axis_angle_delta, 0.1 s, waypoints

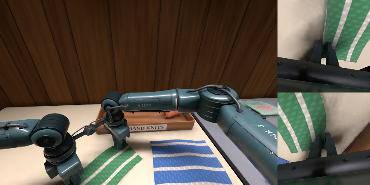R 437 60 799, -1 0 -100, 75 66 -1, 12. L 324 186 800, -1 0 -100, -74 -67 1, 12. Base. Camera 121 -6 1211, 88 -6 -47, -7 -100 0

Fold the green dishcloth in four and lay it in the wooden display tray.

right position: 0.0 0.0 0.1; rotation: 0.49 -0.86 0.12 0.5
left position: 0.0 0.0 0.1; rotation: -0.96 0.18 0.19 0.2
base: 0.0 0.0 0.0
